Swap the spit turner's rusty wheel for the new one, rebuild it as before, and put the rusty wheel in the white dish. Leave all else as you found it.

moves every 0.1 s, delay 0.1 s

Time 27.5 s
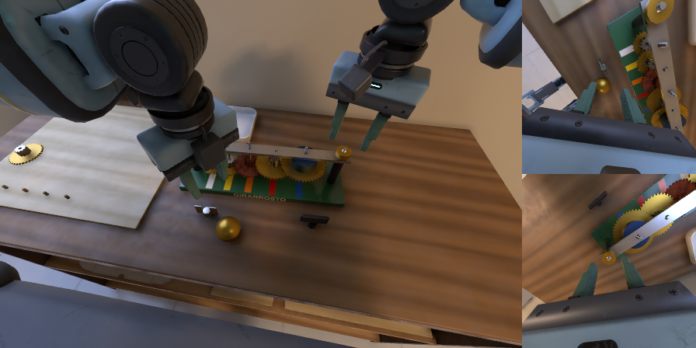C552 R538566319500600500412500548044e600512275 L476572306501600500575500566044e399528300 E509552

L481483532501518500500
L480485533501517501500
L481489533500516501500
L483494531500515500500
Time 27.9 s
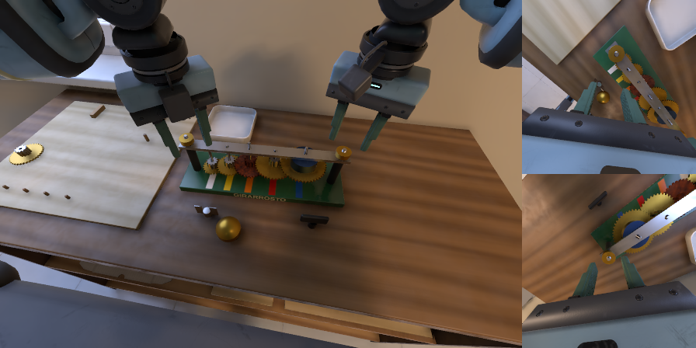C552 R538566320500600500412500548044e600512275 L468565320500600500590500544044e395528298 E509552

L487501523500513500500
L491506515501509500500
L496506507501505500500
L499504502
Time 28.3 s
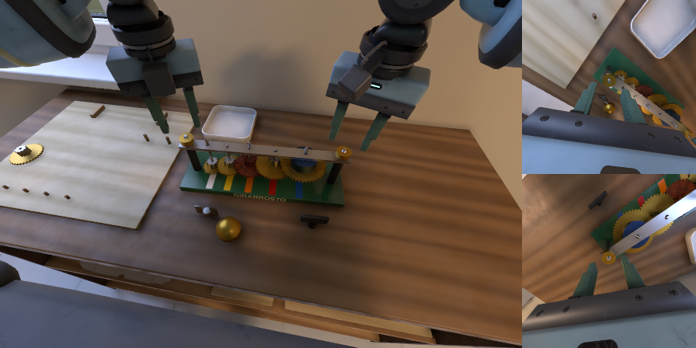C552 R538566320500600500412500548044e600512275 L462566328500600500596500529044e394530298 E509552

hold
L500501500
hold
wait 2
R500508500 L500508500
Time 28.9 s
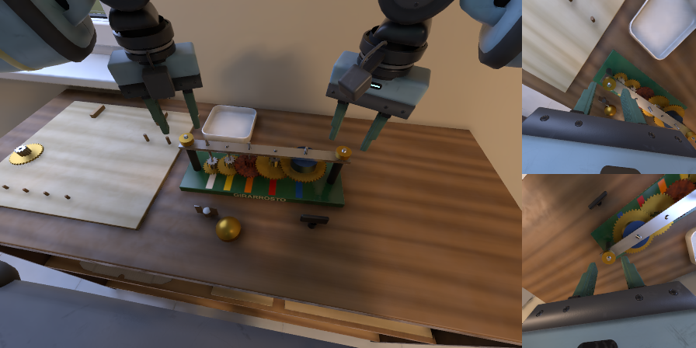C552 R538566320500600500412500548044e600512275 L462567328500600500596500528044e394530298 E509552

R500515499 L500515500
R500518499 L500518500
R500515500 L501515500
R500510500 L500511500
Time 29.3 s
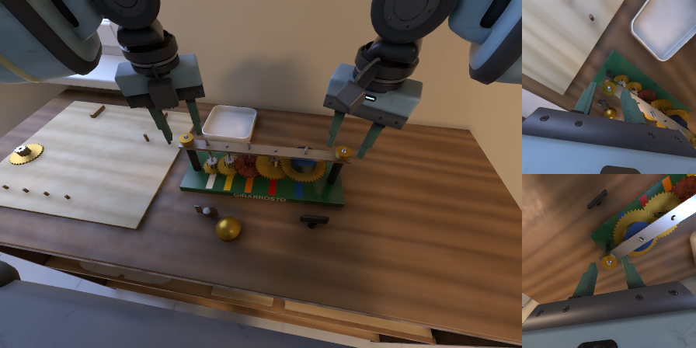C552 R538572319500600500412500548044e601515276 L462573328500600500596500528044e393534298 E509552

R500505500 L500506500
R500502500
hold
R501500500500500500469 L500500500500499500469
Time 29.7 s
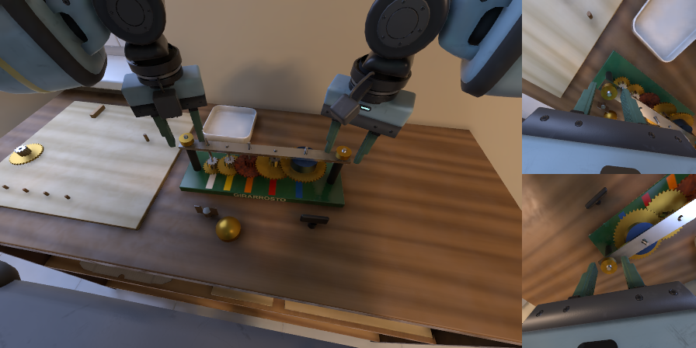C552 R538574319500600500412500548044e601516277 L462575328500600500596500528044e393534298 E509552

hold
R500500500 L500500500500500500500
hold
hold
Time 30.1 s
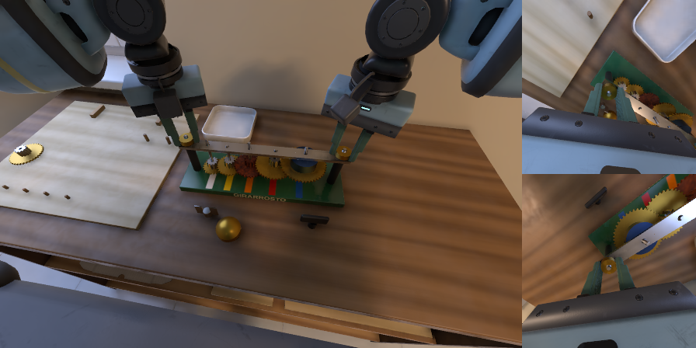C552 R538574319500600500412500547025e601516277 L462575328500600500596500529025e393534297 E509552

hold
R500500500500479500500 L500500500500479500500e501495500
R500500500500457500500 L500500500499457500500
R500500500500448500500e501505501 L500500500499447500500
R500500499500448500500 L500500500499447500500
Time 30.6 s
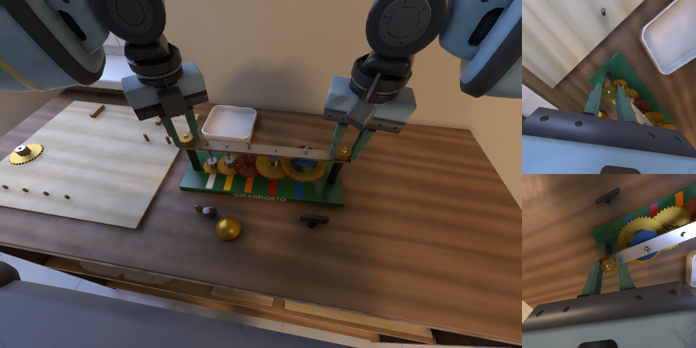C552 R538574319500600500400500509025e602518277 L462575328500600500577500564025e393533297 E509552

R501500499500448500500 L500500500499447500500e501495500
R501500499500447500500 L500500500499447500500
R501500500500447500500 L500500500499447500500
R501500500501448500500e501505501 L500500500499447500500e498496500
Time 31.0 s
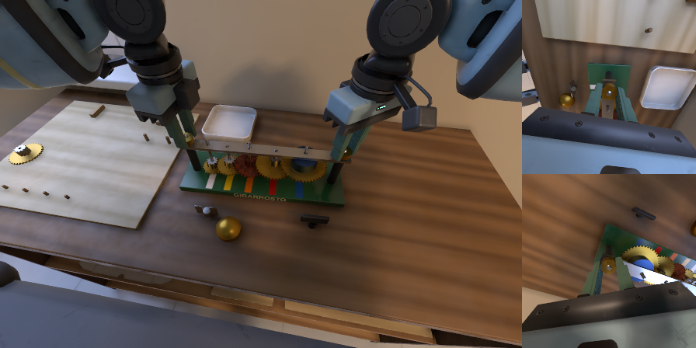C552 R538574319500600500423500437025e602522278 L462575328500600500509500600025e393531297 E509552

R501500500501448500500 L500500500499447500500
R501500500501448500500 L500500500499447500500
R501500500501448499500e500505501 L500500500499447499500e499496500
R501500500501447499500 L500500500499447499500
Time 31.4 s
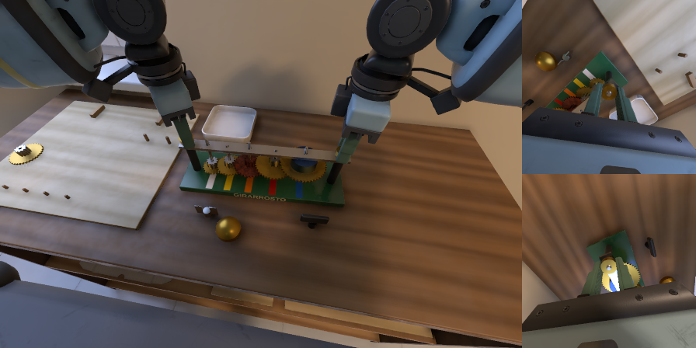C552 R538574319499600500489500401025e602524278 L462575328500600500436499577025e392530297 E509552

R501500500501447500500 L500500500499447499500
R501500500501448500500e501503500 L500500500499448499500
R501500500501448500500 L500500500499447499500e500495499
R501500500501447500500 L500500500499447499500
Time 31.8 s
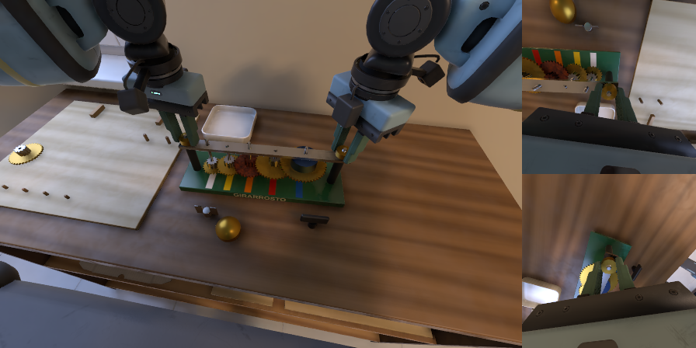C552 R538573319500600499562500422025e602526279 L462575328500600500400500509025e392528296 E509552

R501500500501447500500 L500500500499447499500
R501500500501448500500 L500500500499447499500e500496499
R501500500501448500500e501504500 L500500500499447499500
R501500500501448501500 L500500500500448500500
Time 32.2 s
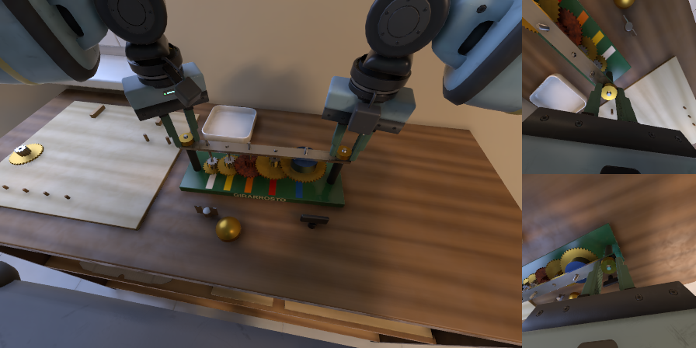C552 R538573319500600499598500478025e602528279 L462575328500600500417500444025e392527296 E509552

R501500500501448501500 L500500500500448500500
R500500500501451500500e501503500 L500500500499451500500
R500500500500469500500 L500500500499469500500
R500500500500488500500 L500500500500488500500
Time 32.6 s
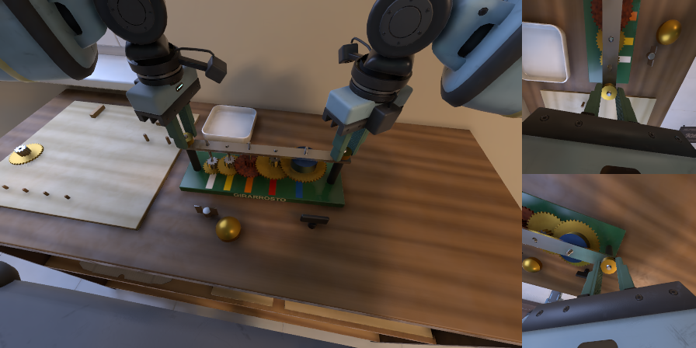C552 R538573319500600500583500556025e602530279 L462574328500600500485500401025e392525296 E509552

hold
hold
R500500500500500500512 L500500500500500500512
hold
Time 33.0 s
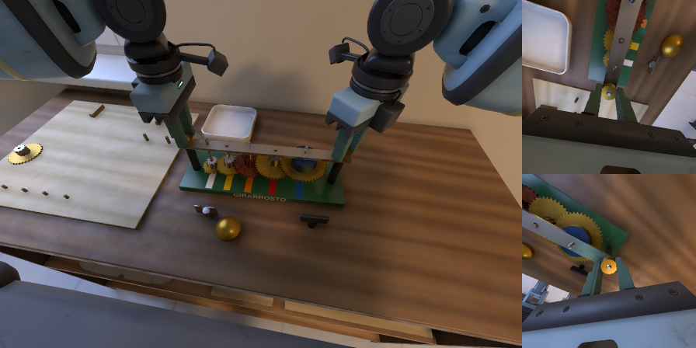C552 R538573319500600500580500560025e602530279 L462574328500600500489500401026e392525296 E509552

hold
hold
R500500500500504500500 L500500500500504500500
R500500500500524500500 L500500500500523500500e500500500
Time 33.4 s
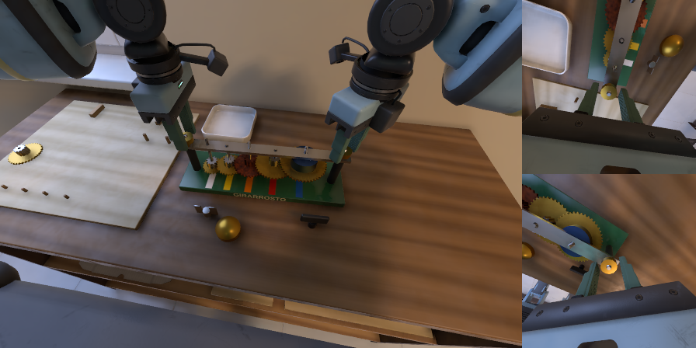C552 R538573319500600500580500560037e602530279 L462574328500600500489500401037e392525296 E509552

R500500500500544500500 L500500500500544500500
R500500500500554500500e501495499 L500500500500554500500e499502500
R500501500500556500500 L500501500500556500500
R500500500500556500500e500495499 L500500500501556500500
